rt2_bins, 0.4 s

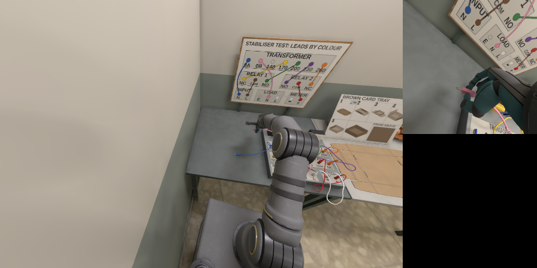R 652 -14 122, -1 -3 -100, 98 -19 0, 2, tips 15 28 90, 17 47 92, 5 38 53. Base. Camera 14 179 763, 62 17 -77, 26 -97 0

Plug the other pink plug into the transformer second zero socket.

0 111 63 163 47 143 132 254 128 128 128 128 128 128 128 128 128 128 128 128
